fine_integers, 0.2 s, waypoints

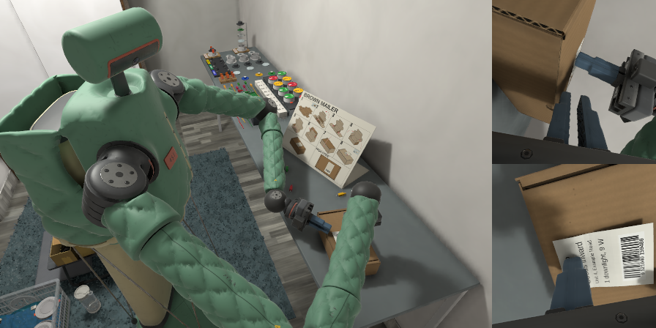R 756 -91 87, 8 1 -100, -99 -14 -9, 0. L 650 -62 96, 84 -53 -13, 17 2 99, 10. Base. Camera 424 -737 989, -5 76 -65, 100 2 -5
75557,-9109,8741,-23262,20123,-859,0,65040,-6183,9584,14866,9262,6647,1011,0,0,0

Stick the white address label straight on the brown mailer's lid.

75560,-9034,8366,-23250,20112,-829,0,65092,-6343,10244,14964,9274,6669,11,-3,4,3
